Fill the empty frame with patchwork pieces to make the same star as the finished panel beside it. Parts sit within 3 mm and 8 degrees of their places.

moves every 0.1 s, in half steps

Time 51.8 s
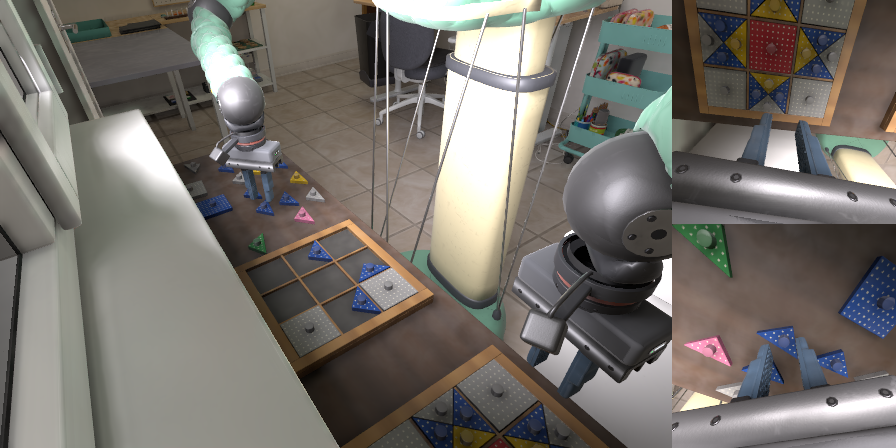C537 R450616433500600500405500531028e410541551 L549594309500600500457500590029e615431303

R499514502
R501520502
R502518501
R499514502
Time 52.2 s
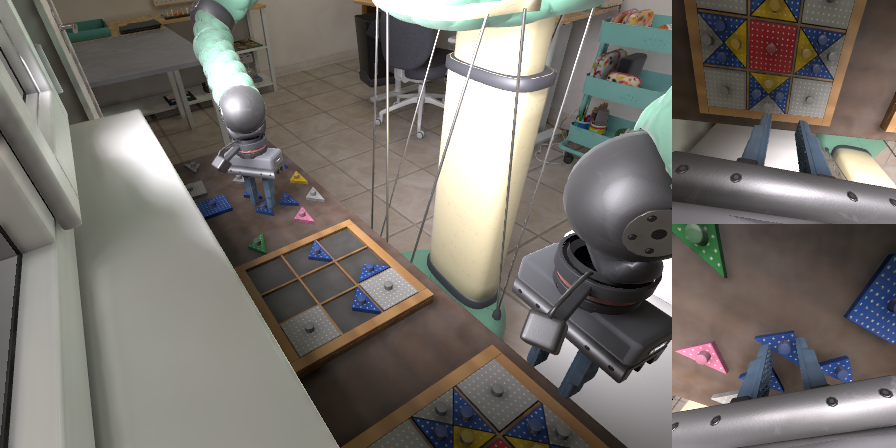C537 R450621432500600500405500531028e411542551 L549594309500600500457500590029e615431303

R499508502
hold
hold
R501498502500500500472
hold
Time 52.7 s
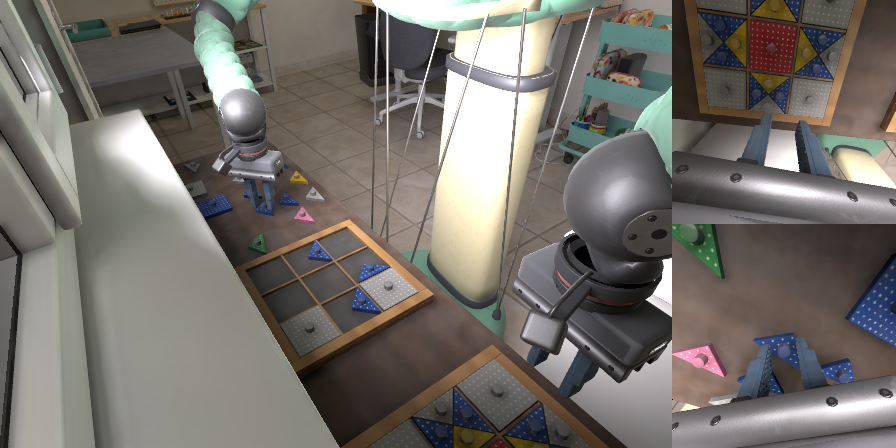C537 R450622433500600500405500531028e412543551 L549594309500600500457500590029e615431303

hold
hold
hold
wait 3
R499484502
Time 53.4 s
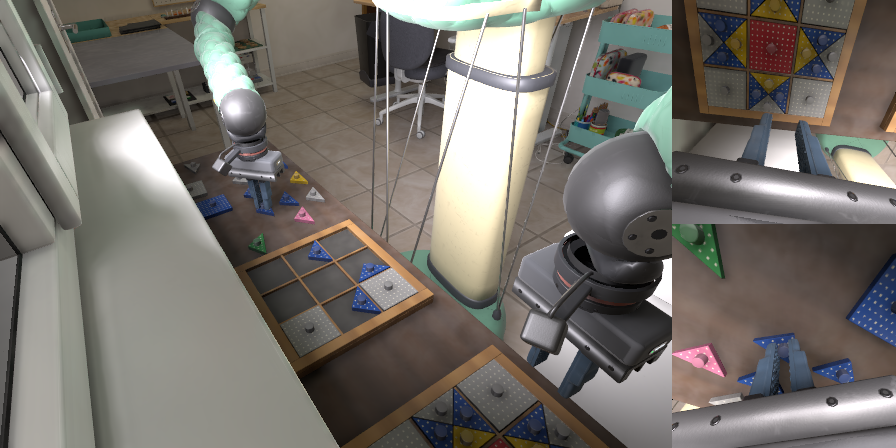C537 R450622433500600500405500531012e412543551 L549594309500600500457500590029e615431303

R500468500
R505452489500508500500
R512444472500516500500
R521444444500530500500e503510434
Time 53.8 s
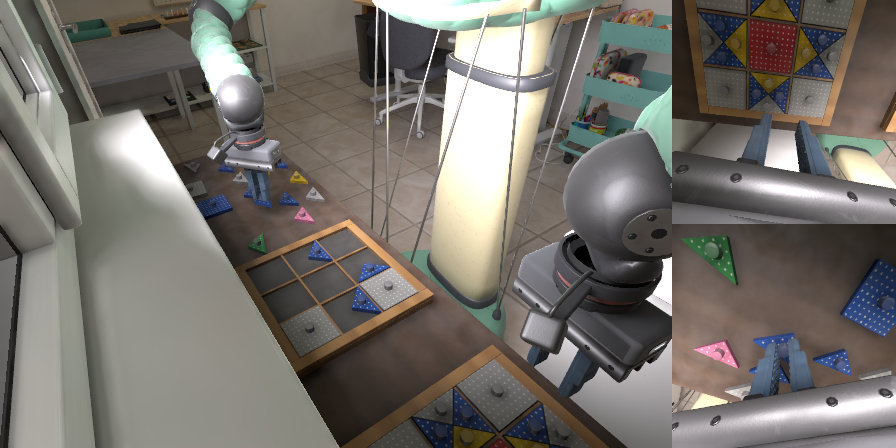C537 R451613430500600500407500537012e411542548 L549594309500600500457500590029e615431303

R528454419500544500500e514524410
R536470400500554500500e530540392
R540484391500560500500e544548386
R542490385500562500500e553548382
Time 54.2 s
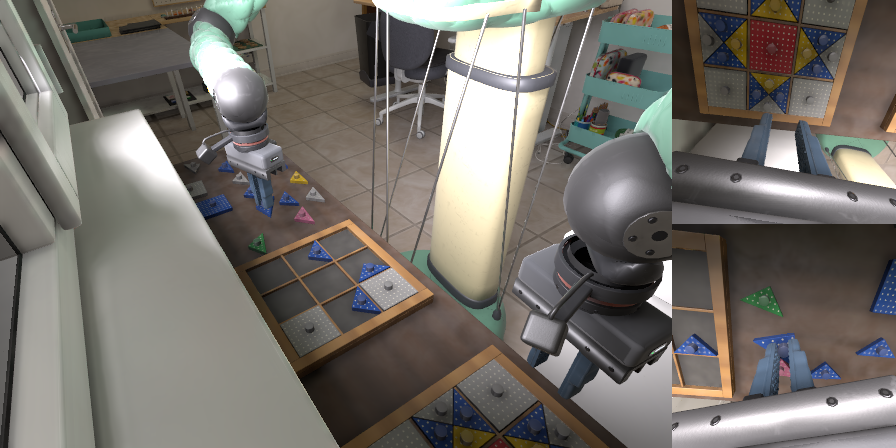C537 R457607410500600501426500568012e416549529 L549594309500600500457500590029e615431303

R542494387498562501500e559546384
R539498390498560501500e564542390
R539500389498562499500e571538387
R540504387499562502500e575532387
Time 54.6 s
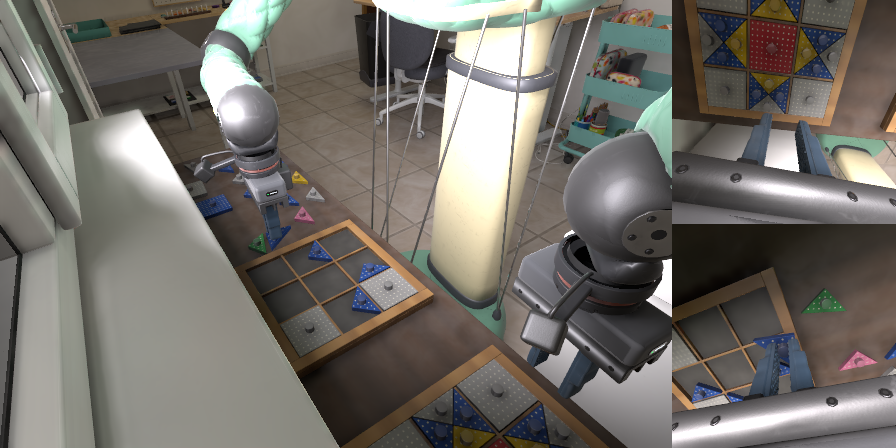C537 R465606385501600500463500593012e428558506 L549594309500600500457500590029e615431303

R539512389499562502500e581528388
R537518396498556501500e580522398
R532520407498550501500e577514410
R525520430498538501500e560508430
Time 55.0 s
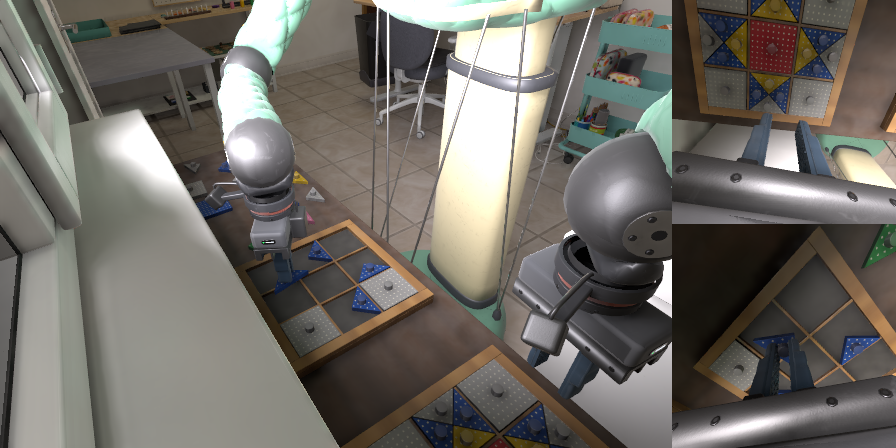C537 R472610362501600501504499600012e444563486 L549594309500600500457500590029e615431303

R514516458498524501500
R505510485498512501500
R501502498
hold
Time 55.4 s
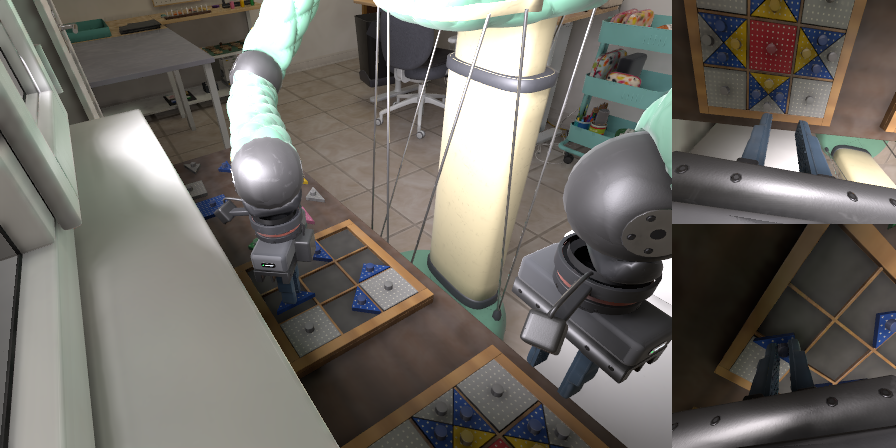C537 R474613357500600500516500599012e449564481 L549594309500600500457500590029e615431303

hold
hold
R501508502
R501518502
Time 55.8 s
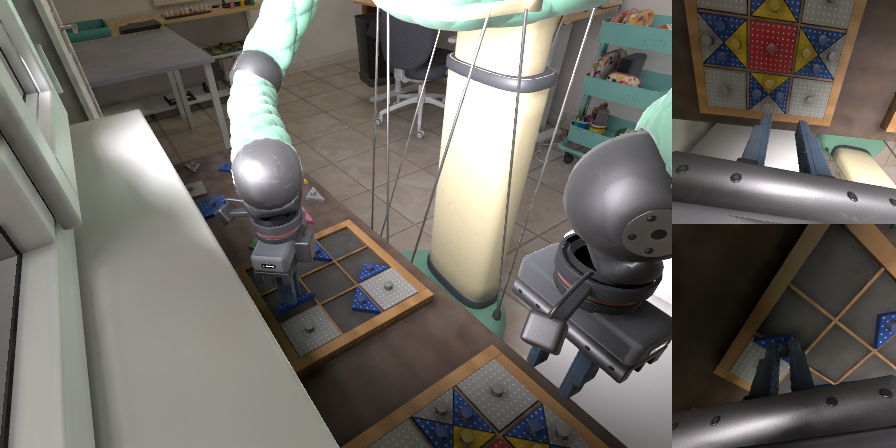C537 R474614356500600500516500599012e449564481 L549594309500600500457500590029e615431303

R501520502
R501516502
R501510502
R502506501
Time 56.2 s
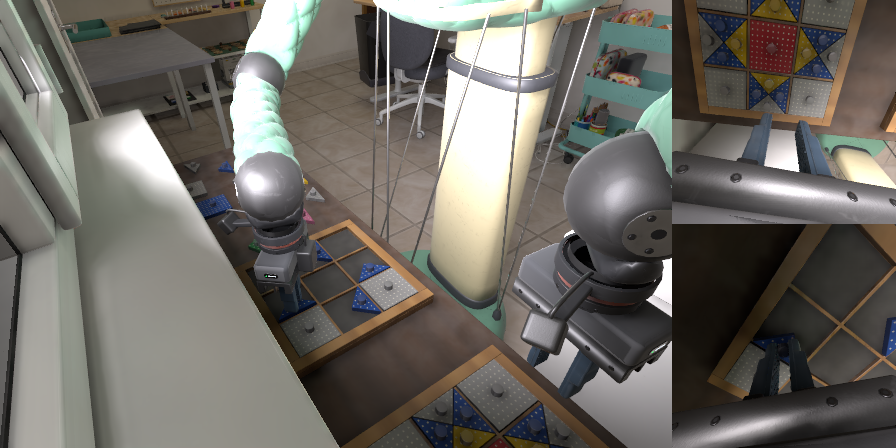C537 R474618356500600500515500599012e450565481 L549594309500600500457500590029e615431303

R502502501
R502502501
hold
hold
